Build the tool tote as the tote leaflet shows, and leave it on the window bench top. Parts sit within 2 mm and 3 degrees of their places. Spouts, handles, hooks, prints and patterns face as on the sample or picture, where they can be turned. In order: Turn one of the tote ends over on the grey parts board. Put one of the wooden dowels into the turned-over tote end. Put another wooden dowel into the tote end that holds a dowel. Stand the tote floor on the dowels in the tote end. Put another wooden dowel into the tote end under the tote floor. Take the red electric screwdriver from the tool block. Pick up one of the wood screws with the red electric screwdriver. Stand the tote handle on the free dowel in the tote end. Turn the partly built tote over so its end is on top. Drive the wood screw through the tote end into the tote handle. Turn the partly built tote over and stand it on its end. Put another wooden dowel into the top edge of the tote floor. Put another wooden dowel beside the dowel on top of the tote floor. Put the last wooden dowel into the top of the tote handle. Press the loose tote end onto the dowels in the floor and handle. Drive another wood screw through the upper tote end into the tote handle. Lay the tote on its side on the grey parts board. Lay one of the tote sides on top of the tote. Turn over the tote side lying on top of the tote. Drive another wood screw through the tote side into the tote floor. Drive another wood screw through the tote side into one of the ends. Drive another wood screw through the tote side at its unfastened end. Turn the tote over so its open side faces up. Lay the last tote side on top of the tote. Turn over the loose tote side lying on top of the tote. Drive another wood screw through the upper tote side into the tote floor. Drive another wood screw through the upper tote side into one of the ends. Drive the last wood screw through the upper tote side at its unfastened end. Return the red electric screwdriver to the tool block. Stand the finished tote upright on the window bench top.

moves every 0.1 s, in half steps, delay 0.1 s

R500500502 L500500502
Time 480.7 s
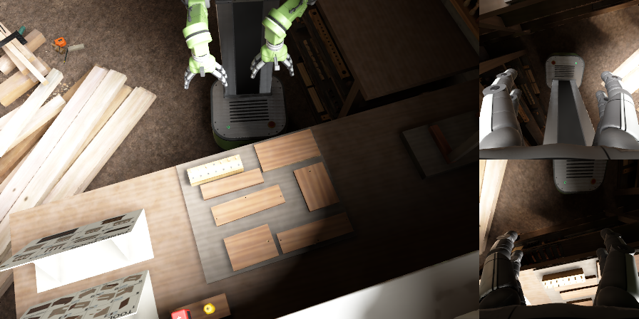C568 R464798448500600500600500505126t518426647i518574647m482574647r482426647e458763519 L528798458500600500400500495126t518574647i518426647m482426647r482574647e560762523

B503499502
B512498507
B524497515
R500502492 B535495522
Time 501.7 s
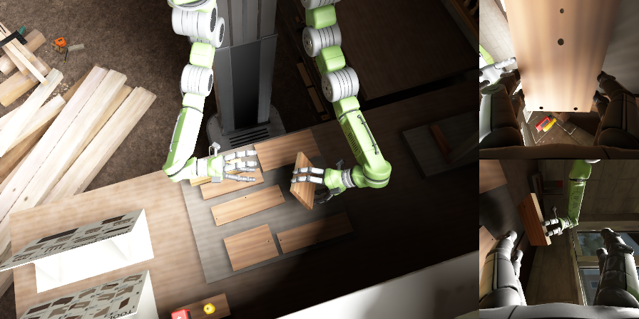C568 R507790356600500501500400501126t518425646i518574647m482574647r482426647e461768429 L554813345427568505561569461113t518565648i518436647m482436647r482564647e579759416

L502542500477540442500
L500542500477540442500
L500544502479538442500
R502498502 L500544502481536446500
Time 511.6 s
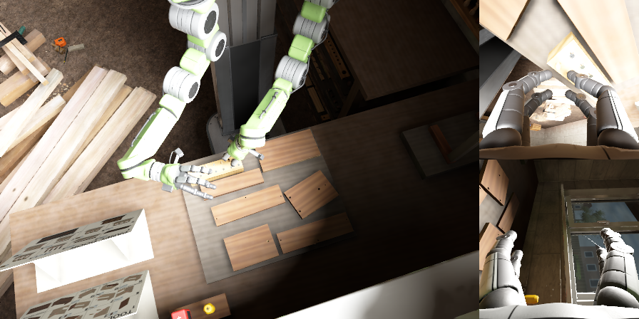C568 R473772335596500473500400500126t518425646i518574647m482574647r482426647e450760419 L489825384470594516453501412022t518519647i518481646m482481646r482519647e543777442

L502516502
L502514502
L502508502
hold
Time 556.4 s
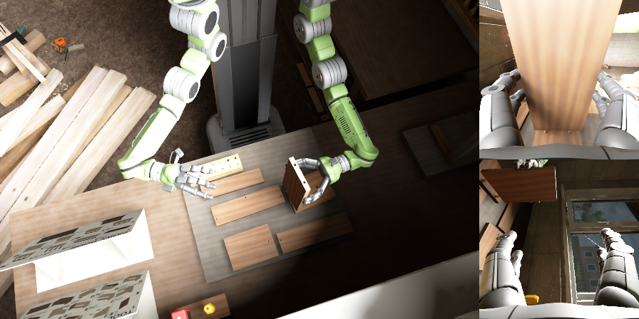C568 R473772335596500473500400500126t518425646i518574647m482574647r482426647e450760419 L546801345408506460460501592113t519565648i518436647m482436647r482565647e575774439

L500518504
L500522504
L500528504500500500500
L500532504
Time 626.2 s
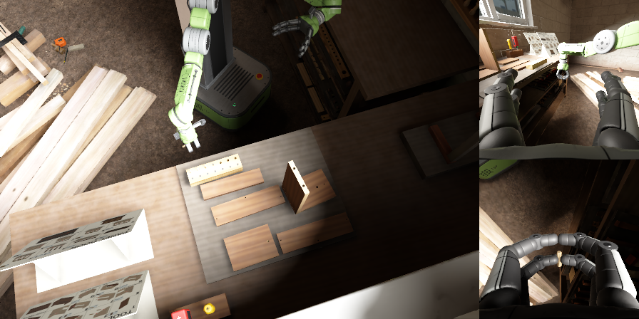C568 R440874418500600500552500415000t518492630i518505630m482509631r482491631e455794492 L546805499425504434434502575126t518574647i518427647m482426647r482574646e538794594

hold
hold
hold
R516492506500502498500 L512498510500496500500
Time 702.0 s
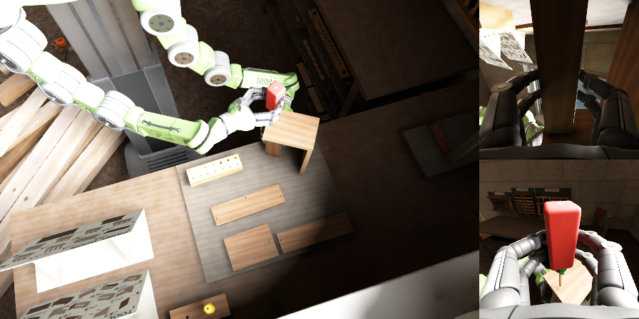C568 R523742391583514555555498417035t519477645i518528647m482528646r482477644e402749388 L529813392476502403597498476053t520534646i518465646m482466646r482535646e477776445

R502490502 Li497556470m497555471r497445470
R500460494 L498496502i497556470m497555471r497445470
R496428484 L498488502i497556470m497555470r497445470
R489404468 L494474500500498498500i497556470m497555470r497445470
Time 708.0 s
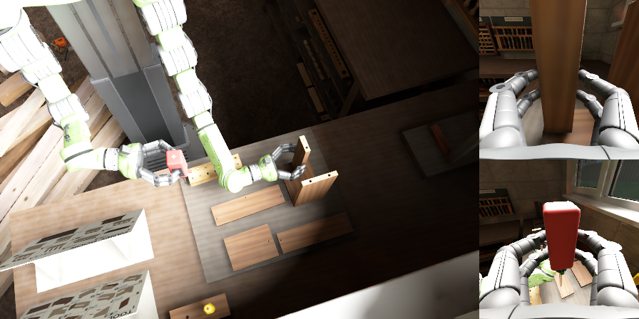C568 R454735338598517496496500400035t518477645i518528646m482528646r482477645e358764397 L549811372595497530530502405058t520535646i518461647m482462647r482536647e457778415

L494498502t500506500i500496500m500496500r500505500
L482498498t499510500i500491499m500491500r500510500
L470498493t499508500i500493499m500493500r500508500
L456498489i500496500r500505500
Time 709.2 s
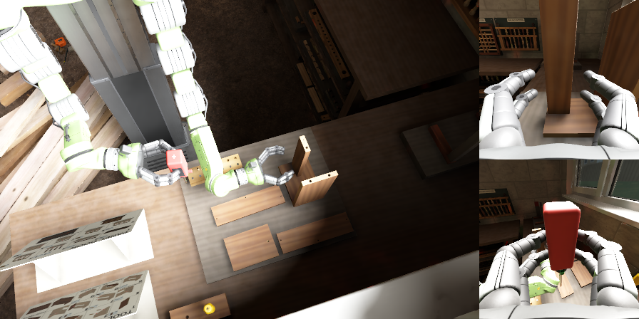C568 R454735338598517496496500400035t518477645i518528646m482528646r482477645e358764397 L537811369595497530530502405076t519545646i518454647m482455647r482545647e453779415

R494494488500502498500 L488494504488498500500t500491501i500508500m500508500r500492500
R492490472500506498500 L474492504474494500500t500488500i500512500m500512500r500488500
R487482446500510500500 L460488503452488497500t500488500i500512500m500512500r500488500
R481476426498512500500 L448488505434482495500t500488500i500512500m500512500r500488500
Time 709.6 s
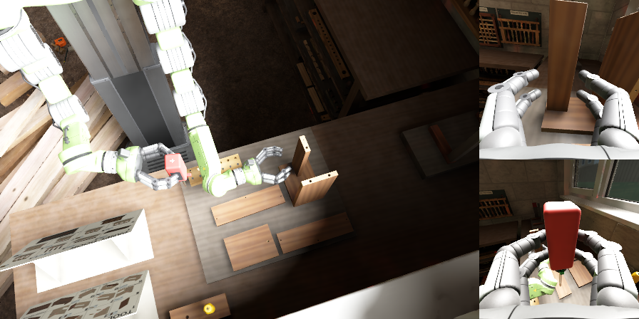C568 R454735335599516495495500400035t519477645i518528646m482528646r482477645e359764395 L535811369595500532532494405062t519537647i518460647m482461647r482539647e452779416

R479474418498512500500 L444488505422476493500t500488500i500512500m500512500r500488500
R481474422500512500500 L444488505418472491500t500489500i500512500m500512500r500488500
R485478438500510500500 L446490507418468489500t500494500i500507500m500505500r500495500
R489484456500508500500 L446492509418464489500t500496500i500506500m500505500r500495500
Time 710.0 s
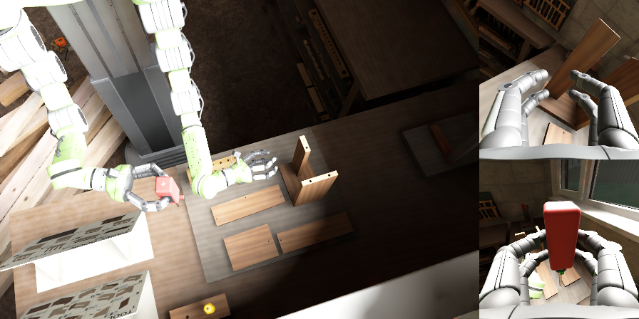C568 R450730318598517487487500401035t519477645i518528646m482528646r482477645e361760386 L524809370590516542543446428033t519523647i518474647m482475647r482525647e450779416

R492488476500506500500 L446494509420460487500t500497499i500505499m500505499r500495499
R496492488 L448496507422458485500t500490496i500515495m500515495r500485495
L450498507426456485500t500499499i500503499m500502499r500498499
R498498500 L452500507432456485500t500502501i500498501m500498501r500502501
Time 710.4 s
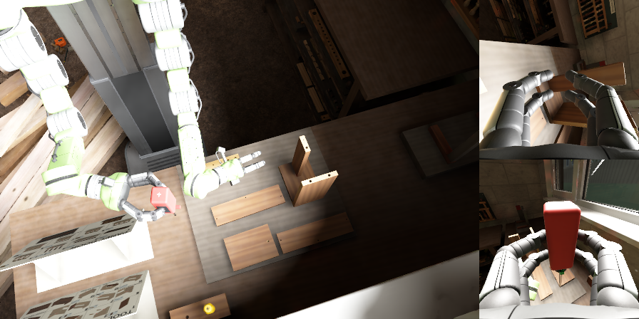C568 R449728310597517483483500401035t519477645i518528646m482528646r482477645e362758381 L511809372578537550548413490013t519514645i518486645m482486644r482514644e448779416

L462500507444462487500
L472502506458468489500
L476504506464472491500
L472504506464470491500
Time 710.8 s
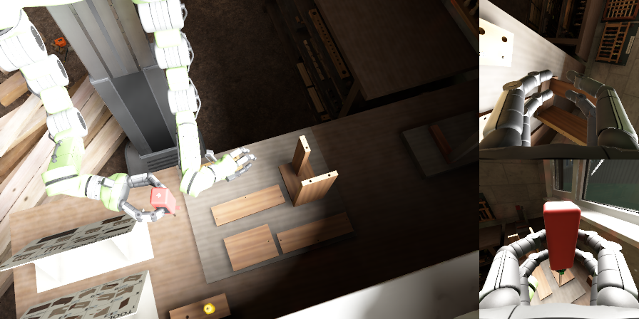C568 R449728310597517483483500402035t519477645i518528646m482528646r482477645e362758381 L504810372570549552538413531021t519518646i518481647m482481646r482519646e448778416

L466504507456462489500
L458504509448452487500
L452506509442446485500
L450510509440440485500
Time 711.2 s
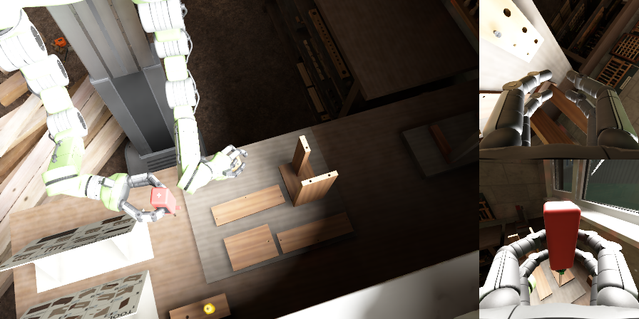C568 R449728310597517483483500402035t519477645i518528646m482528646r482477645e362758381 L495812374558562552514429569022t519518646i518481647m482481646r482519646e447770417

L448514509440434485500
L446516509442432487500
L446518509446430487500
L444518511450428489500
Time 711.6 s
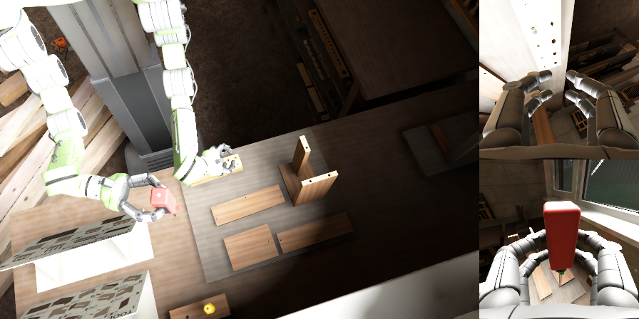C568 R449728310597517483483500402035t519477645i518528646m482528646r482477645e362758381 L483816375542578546470465589022t519518646i518481647m482481646r482519646e446762422

L442522511454426493500
L442522511458426495500
L446522509466432497500
L452520509474442500500
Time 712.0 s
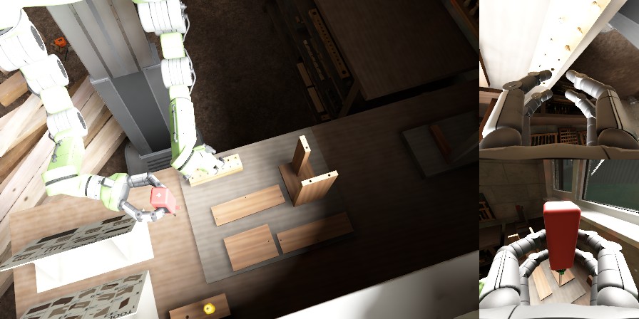C568 R449728310597517483483500402035t519477645i518528646m482528646r482477645e362758381 L471821377524590536426494567022t519518646i518481647m482481646r482519646e445759430

L466514507482460500500
L482506506490476500500
L492502502
hold
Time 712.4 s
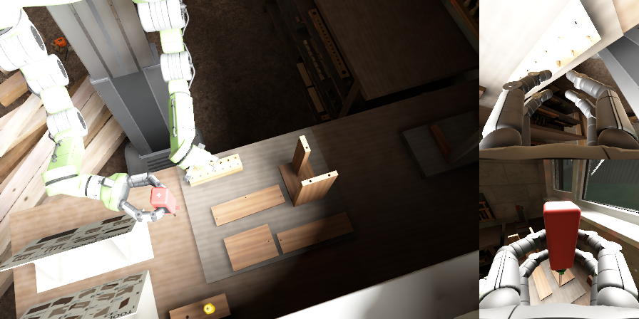C568 R449728310597517483483500402035t519477645i518528646m482528646r482477645e362758381 L464823378516594531411500545022t519518646i518481647m482481646r482519646e445757435

hold
L500500504498500500500
Le502480498
Re500502498 L500498504500500500500e500478496
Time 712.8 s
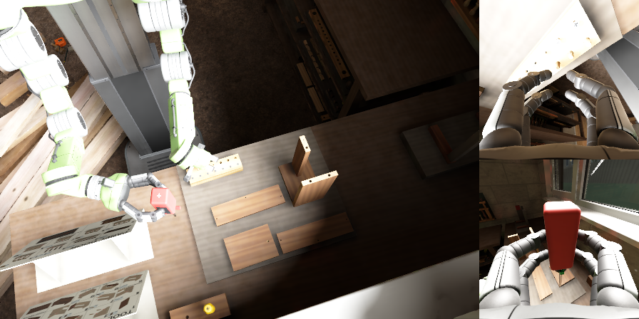C568 R449728310597517483483500402035t519477645i518528646m482528646r482477645e362758381 L464824378516594530411500545022t519518646i518481647m482481646r482519646e444758435

hold
hold
hold
hold
hold
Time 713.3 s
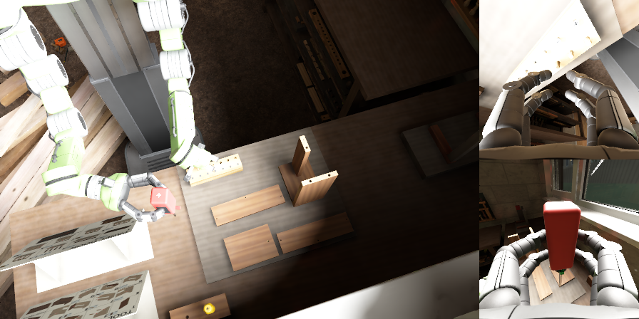C568 R449728310597517483483500402035t519477645i518528646m482528646r482477645e362758381 L464824378516594531411500545022t519518646i518481647m482481646r482519646e445755435

hold
R498496504
R500496504
L500500502
R500498504
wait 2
L500502504
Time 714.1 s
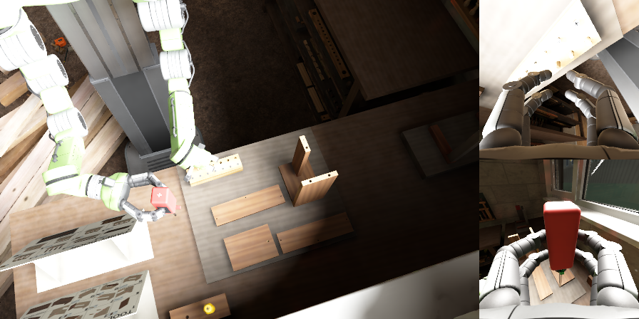C568 R449728310597517483483500402035t519477645i518528646m482528646r482477645e362758381 L464824378516594531411500545022t519518646i518481647m482481646r482519646e445755435

L500508504
L500514502
L502518502
L502518502
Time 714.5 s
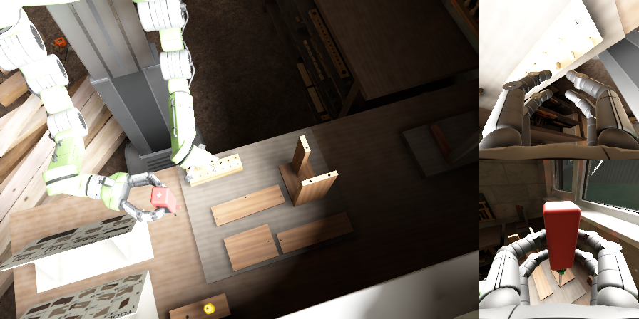C568 R449728310597517483483500402035t519477645i518528646m482528646r482477645e362758381 L464826378516594531411500545022t519518646i518481647m482481646r482519646e445756434

L500516502
L498510502
L498506502
R498496504 L500502502
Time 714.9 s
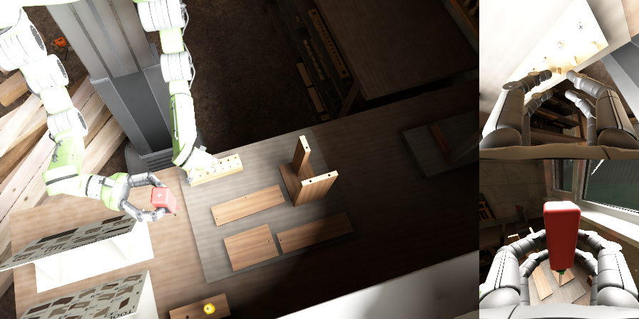C568 R449728310597517483483500402035t519477645i518528646m482528646r482477645e362758381 L465829378515594531411500545022t519518646i518481647m482481646r482519646e445757434

L500500502
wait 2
Lt500495500i500505500m500505500r500496500
hold
Lt500495500i500505500m500505500r500496500
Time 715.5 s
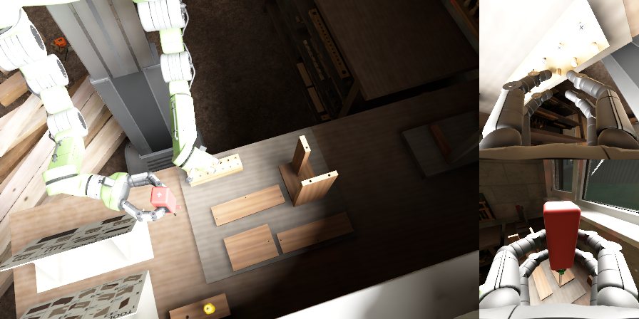C568 R449728310597517483483500402035t519477645i518528646m482528646r482477645e362758381 L465830378516594531411500545020t519518646i518481647m482482647r482518646e445757434

Lt500495500i500505500m500505500r500495500
Lt500495500i500505500m500505500
Lt500495500i500505500m500505500r500495500
Lt500495500i500505500m500505500r500495500
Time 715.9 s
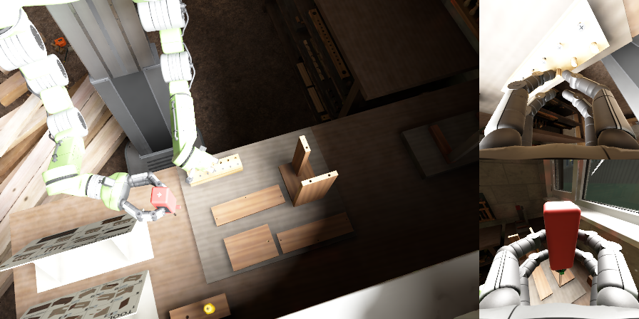C568 R449728310597517483483500402035t519477645i518528646m482528646r482477645e362758381 L465830378516594531411500545007t519511647i518487647m482488647r482513646e445757434

Lt499500500i500501500m500505500r500495500
Lm500505500r500495500
Lt500501499r500495500
Lt500494498i500507497m500504498r500496498
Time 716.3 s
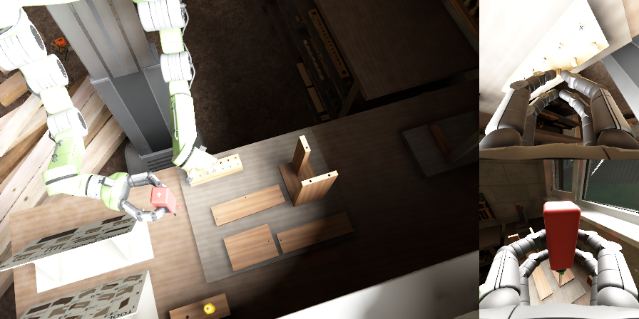C568 R449728310597517483483500402035t519477645i518528646m482528646r482477645e362758381 L465829378516594531411500545006t518510647i518488648m482493647r482508647e445757434

Lt500490496i500512495m500509495r500492495
Lt500488495i500516493m500513493r500488493
Lt500490496
hold
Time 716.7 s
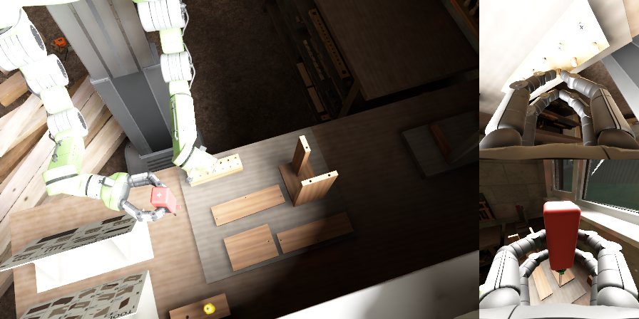C568 R449728310597517483483500402035t519477645i518528646m482528646r482477645e362758381 L465830378516594531411500545003t518508646i518489647m482495646r482507646e445757434

hold
L498494502
L498488502
L500478502
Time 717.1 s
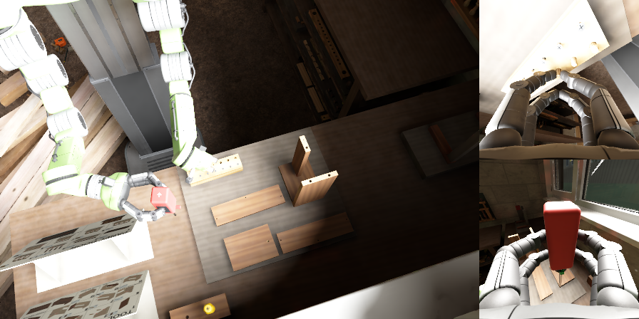C568 R449728310597517483483500402035t519477645i518528646m482528646r482477645e362758381 L465829378516594531411500545003t518508647i518489647m482495646r482506646e445757434

L500470502500498500500
L500460500
L504450496500502498500e500490496
L514444482500508496500e502496482
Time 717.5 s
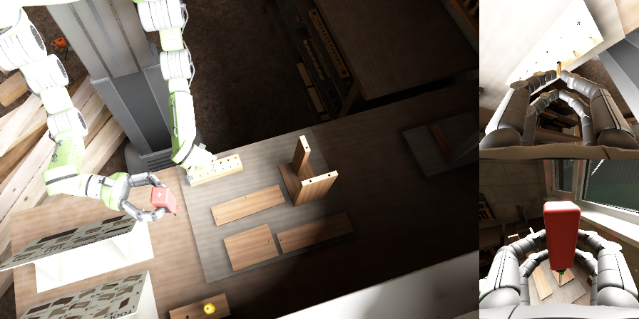C568 R449728310597517483483500402035t519477645i518528646m482528646r482477645e362758381 L465823378515594530410500544003t518508647i518489647m482495646r482506646e445754435

L529438465502514492500e505492466
L549430449502524488500e507488452
Re500498498 L565428441502536486500e509494448
Re500496500 L575426447504542484500e509498456
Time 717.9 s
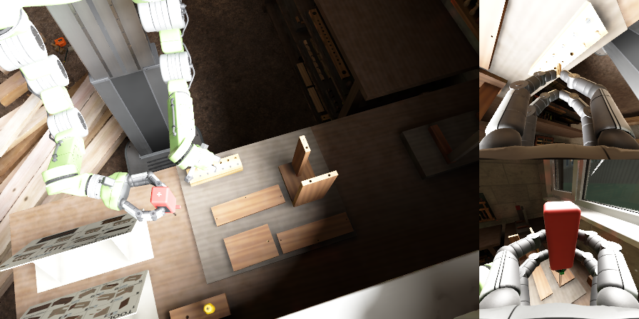C568 R449728310597517483483500402035t519477645i518528646m482528646r482477645e362759381 L471810371523593529416505554003t518508647i518489647m482495646r482506646e445753429

L581422457506544484500
Rt499538479i501446466m501446467r501549467 L587422470506544486500
L592424480506542490500
L598426486504540492500
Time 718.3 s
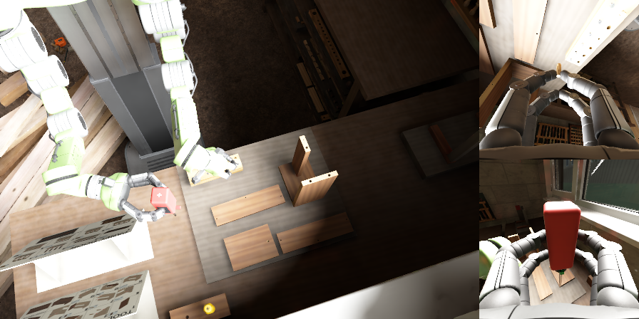C568 R449728310597517483483500402035t519477645i518528646m482528646r482477645e362758381 L489794360540589522437509577003t518508647i518489647m482495646r482506646e448753421

L602430490504536494500
L604436490506532498500
L608440490506530502500
L612446488504528506500
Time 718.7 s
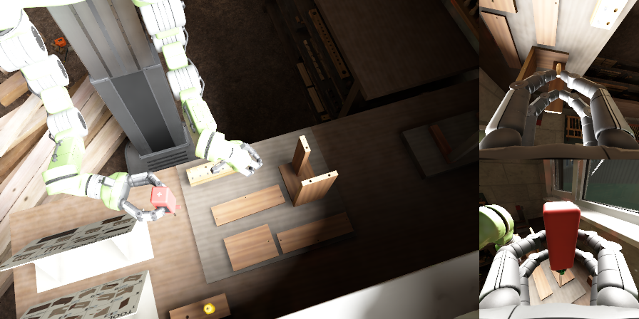C568 R449728310597517483483500402035t518477645i518528646m482528646r482477645e362758381 L508781357547587515457508590003t518508647i518489647m482495646r482506646e454753415

L614454484504524508500
L612464476502516510500
L609474468500510514500
L597484464498502514500i499515494
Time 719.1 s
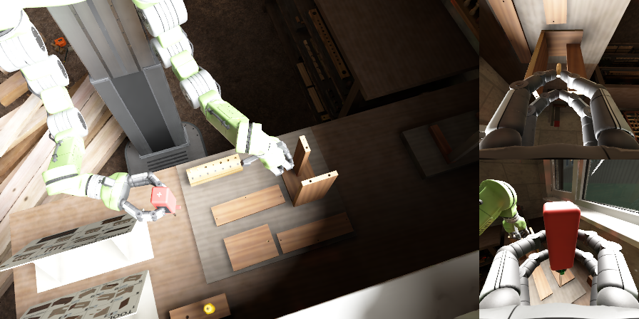C568 R449728310597517483482500402035t518477645i518528646m482528646r482477645e362759381 L535770353544589510475502597003t518508647i518489647m482495646r482506646e468746405

L579492463496496512500i499515494
L557496469496492508500i499515494
L538498475498492506500i499515494
L520500484i499515494
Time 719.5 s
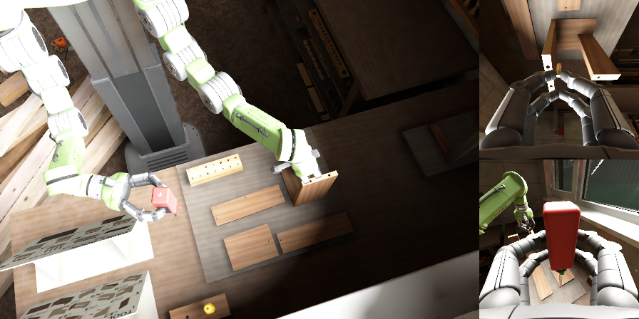C568 R449728310597517483482500402035t518477645i518528646m482528646r482477645e362759381 L551768346535593510474500597003t518508647i518489647m482495646r482506646e483735395

L510502490498498502500i499515494
Li498515494
Li498515494
L496498500498500498500i498515494
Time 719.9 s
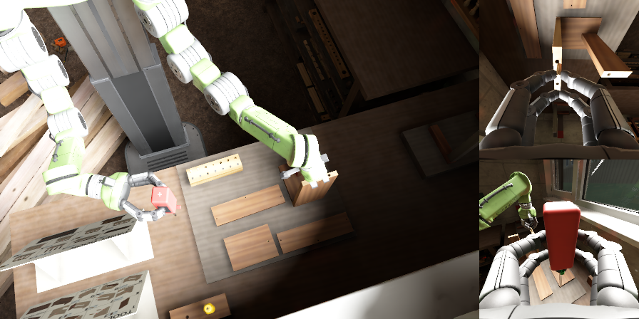C568 R449728310597517483483500402035t518477645i518528646m482528646r482477645e362759381 L556769342532594510471499596003t518508647i518489647m482495646r482506646e487731392

Li498515493
Li498515493
Li498515493
Li498515494
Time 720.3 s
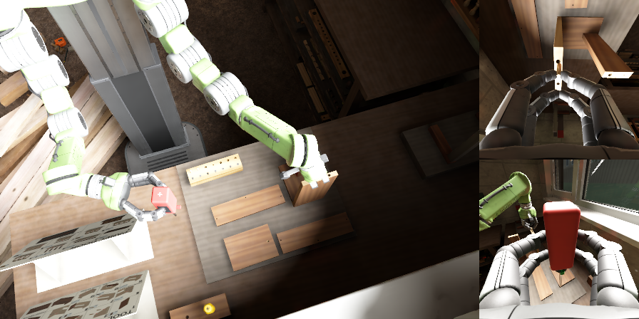C568 R449728310597517483483500402035t518477645i518528646m482528646r482477645e362759381 L556769342533594510471500596003t518508647i518490647m482495646r482506646e486732392

Li498515494
Li498515494
Li498515493
Li498515493
Li498515493
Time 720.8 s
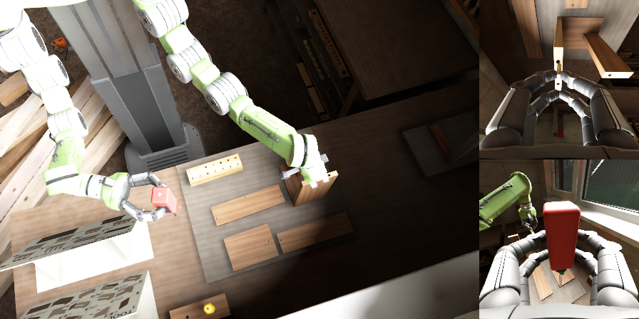C568 R449728310597517483483500402035t518477645i518528646m482528646r482477645e362759381 L556769342533594510471500596003t518508647i518490647m482495646r482506646e486732392

Li498515493
Li498515493
Li498515494
L494496502i498515494
Li498515494
Li498515493
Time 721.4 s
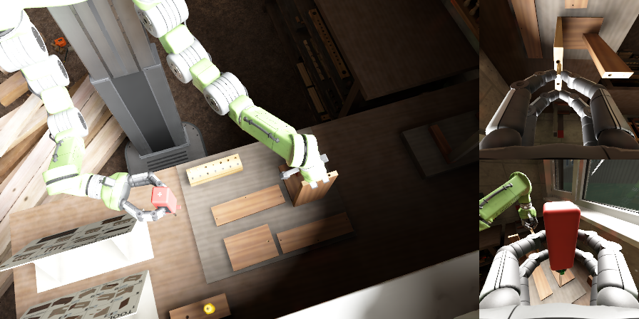C568 R449728310597517483483500402035t518477645i518528646m482528646r482477645e362759381 L556769342533594510471500596003t518508647i518490647m482495646r482506646e486732392

Li498515493
Li498515493
L498498502i498515493
Li498515493
L498500502i497515493
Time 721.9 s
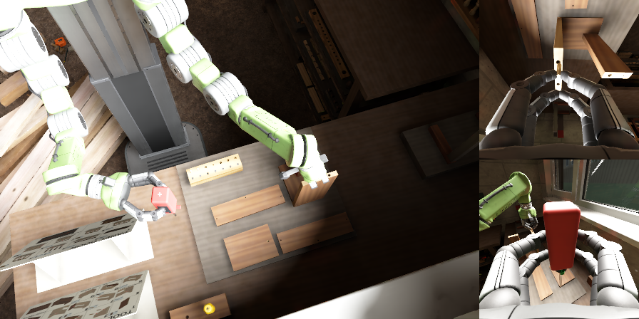C568 R449728310597517483483500402035t518477645i518528646m482528646r482477645e362759381 L556769342533594510471500596003t518508647i518490647m482495646r482506646e486732392

L500504502i497515493
L500506502t501490495i497515493
L498506502i497515493
L498506502i497515493
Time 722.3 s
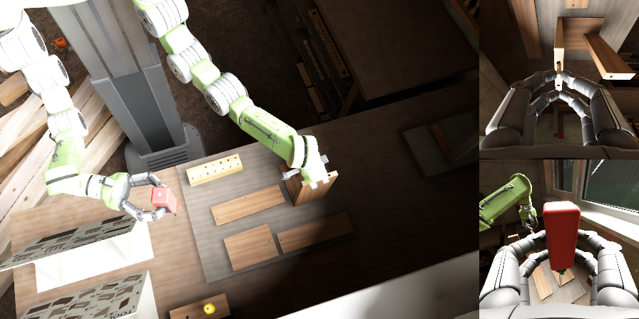C568 R449728310597517483483500402035t518477645i518528646m482528646r482477645e362759381 L556770342533594510471500596003t519508647i518490647m482495646r482506646e486732392

L496506504i497515494
L496506504t500490496i497515494
Li497515493
L496502502i497515493
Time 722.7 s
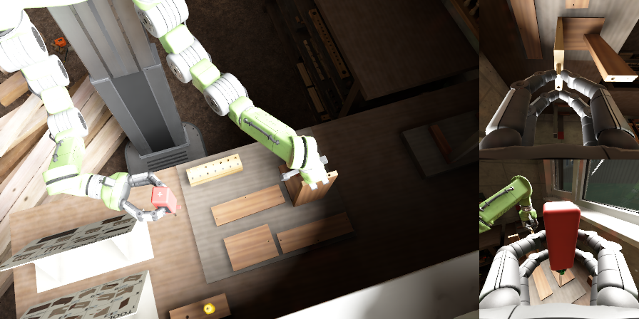C568 R449728310597517483483500402035t518477645i518528646m482528646r482477645e362759381 L556772342533594510471500596003t519508647i518490647m482495646r482506646e486733392

Li498515493
Li498515493
Li498515494
Li498515494
Li498515494
